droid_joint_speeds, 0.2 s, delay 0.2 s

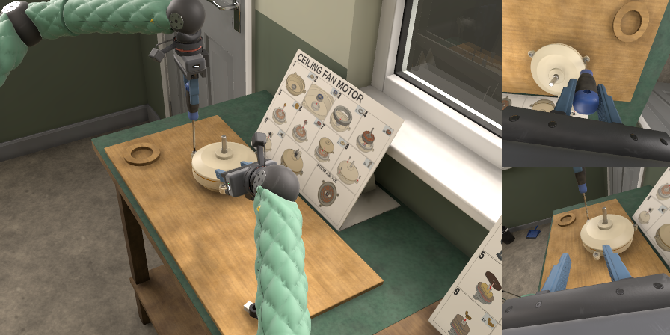R joints 78 48 -69 111 -58 46 -39, 735 -25 163, 2 91 -41, 100 -3 0, 52. L joints 110 47 -91 102 -74 100 -131, 756 222 227, 0 0 -100, 14 99 0, 32. Torso joints 457. Base. Camera 259 -941 936, 40 70 -60, 87 -50 0

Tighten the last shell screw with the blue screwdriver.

[0.00, 0.00, 0.00, 0.00, 0.00, 0.00, 0.00, 0.53, -0.02, 0.00, 0.03, 0.00, -0.02, 0.01, -0.21, 0.79, 0.000, 0.000, 0.000, 0.00]
